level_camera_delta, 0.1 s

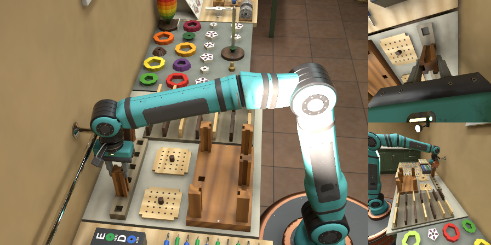R -248 996 900, 0 100 1, -99 0 15, 36. Camera 1928, -3 66 75, 100 5 0

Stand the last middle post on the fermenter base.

R500503501500500500518
